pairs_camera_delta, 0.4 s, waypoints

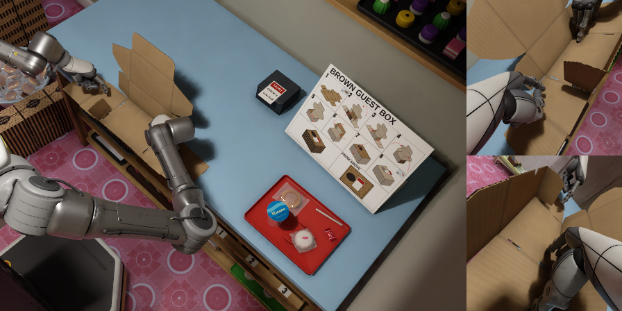R -239 -57 1636, 4 39 92, -70 -65 30, 72, tips 9 -9 133, 16 112 134, 6 47 80, -11 43 71. L -520 -226 1666, -16 61 78, -92 19 -34, 0, tips 27 -85 102, 31 -118 131, 5 -44 70, -10 -41 64. Base. Camera 2213, 8 -50 -86

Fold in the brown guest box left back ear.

R: position x=-1 y=+3 z=+4 rotation rx=+0.1 ry=-0.4 rz=+0.9 grip=-3 thumb thumb_x=+1 thumb_y=+3 thumb_z=+1 index index_x=+1 index_y=+4 index_z=-2 middle middle_x=+0 middle_y=+0 middle_z=+0 ring ring_x=+0 ring_y=+0 ring_z=+0 | L: position x=+22 y=-78 z=+25 rotation rx=-10.3 ry=-4.2 rz=+13.0 thumb thumb_x=+0 thumb_y=-1 thumb_z=-1 index index_x=+1 index_y=+0 index_z=+0 middle middle_x=+0 middle_y=+0 middle_z=+0 ring ring_x=+0 ring_y=+0 ring_z=+0 | base forward=+0 left=+0 turn_left=+0.0
